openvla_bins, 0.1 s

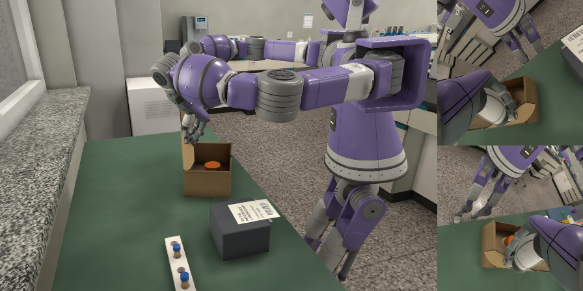R -70 -134 1198, -28 91 31, 76 41 -50, 0, tips 15 39 124, 20 52 125, 4 53 125, -13 53 122. L -84 -16 918, -28 84 47, -85 1 -53, 0, tips 16 -39 124, 21 -53 125, 4 -52 125, -12 -51 122. Base. Camera 1455, -1 -92 -39

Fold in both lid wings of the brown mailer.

131 130 125 125 148 133 0 128 128 128 128 128 128 128 128 128 128 128 128 131 127 131 130 113 118 0 128 128 128 128 128 128 128 128 128 128 128 128 128 128 128
